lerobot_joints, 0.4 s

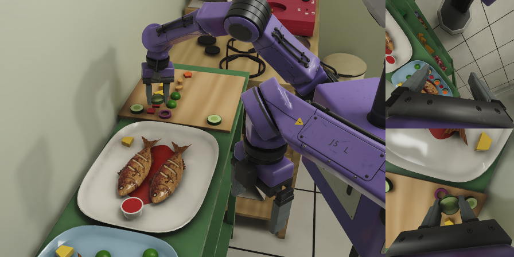R joints 140 1 -46 94 53 -67 51, 464 -517 79, 6 -1 -100, 100 -1 6, 42. L joints 155 41 62 111 -4 -114 119, 370 140 266, 0 0 -100, -37 93 0, 94. Torso joints 770. Base. Camera 589 637 844, -16 -78 -61, -98 21 0
{"right_j1.pos": 140.1, "right_j2.pos": 1.1, "right_j3.pos": -46.0, "right_j4.pos": 94.0, "right_j5.pos": 53.1, "right_j6.pos": -66.9, "right_j7.pos": 50.8, "right_grip.pos": 44, "left_j1.pos": 154.9, "left_j2.pos": 40.7, "left_j3.pos": 61.8, "left_j4.pos": 111.3, "left_j5.pos": -3.5, "left_j6.pos": -113.8, "left_j7.pos": 118.8, "left_grip.pos": 100, "t1.pos": 769.8, "forward.pos": 0.0, "left.pos": 0.0, "turn_left.pos": 0.0}

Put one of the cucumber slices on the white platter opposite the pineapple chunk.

{"right_j1.pos": 154.1, "right_j2.pos": -9.9, "right_j3.pos": -36.3, "right_j4.pos": 116.0, "right_j5.pos": 49.4, "right_j6.pos": -60.0, "right_j7.pos": 21.1, "right_grip.pos": 44, "left_j1.pos": 155.0, "left_j2.pos": 40.7, "left_j3.pos": 61.8, "left_j4.pos": 111.3, "left_j5.pos": -3.5, "left_j6.pos": -113.7, "left_j7.pos": 118.8, "left_grip.pos": 100, "t1.pos": 769.4, "forward.pos": 0.0, "left.pos": 0.0, "turn_left.pos": 0.0}
